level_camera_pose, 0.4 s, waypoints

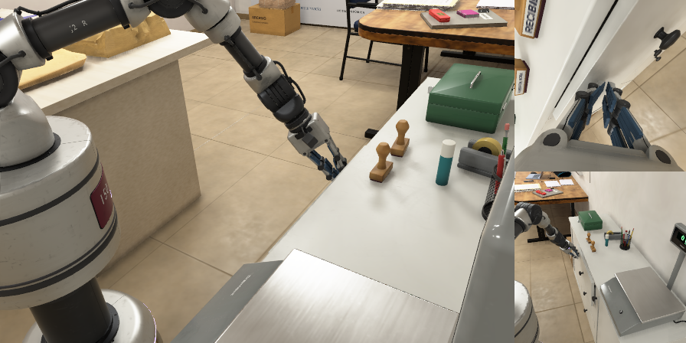R 162 594 908, 57 81 -13, -81 58 11, 18. Camera 1336, -4 54 84, 100 7 0
R541648477557581487419558511018

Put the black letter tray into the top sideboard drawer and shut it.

R544649475558581487420559511017
